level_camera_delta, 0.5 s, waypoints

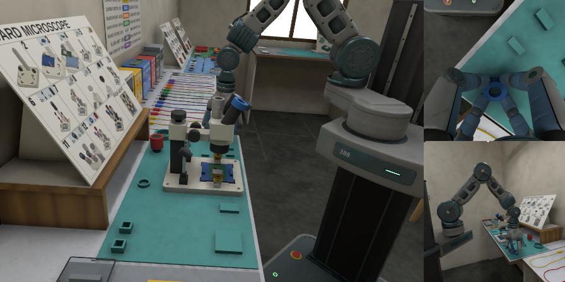R 62 414 906, 0 100 0, -100 0 1, 30, tips 0 -23 157, 25 0 157, 0 26 158, -24 0 158. Base. Camera 1215, 3 43 90, 100 -7 0

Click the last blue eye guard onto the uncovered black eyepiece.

R504457484501492505484t500513493i481500491m500480490r519500491 B500500500
